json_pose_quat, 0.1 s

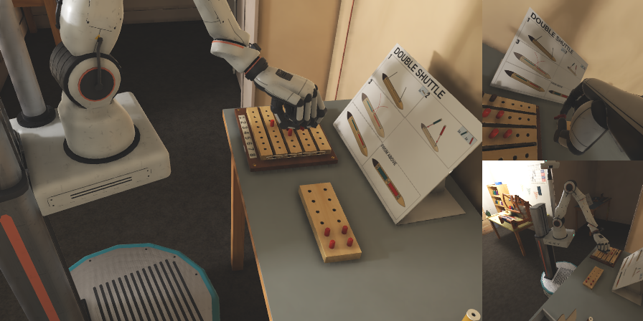R 548 -103 124, 14 -27 -95, 67 -69 29, 0, tips 24 52 154, 27 79 156, 9 64 89, -14 61 79, -31 59 72. Camera -36 -864 834, 35 67 -66, 89 -46 2
{"arm": {"position": [0.548, -0.103, 0.124], "rotation": [0.152, 0.918, 0.366, 0.013], "gripper": 0.000, "thumb": [0.024, 0.052, 0.154], "index": [0.027, 0.079, 0.156], "middle": [0.009, 0.064, 0.089], "ring": [-0.014, 0.061, 0.079], "little": [-0.031, 0.059, 0.072]}}

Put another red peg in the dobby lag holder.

{"arm": {"position": [0.539, -0.063, 0.112], "rotation": [0.135, 0.923, 0.356, -0.061], "gripper": 0.001, "thumb": [0.026, 0.063, 0.150], "index": [0.028, 0.069, 0.150], "ring": [-0.014, 0.062, 0.079], "little": [-0.030, 0.059, 0.072]}}
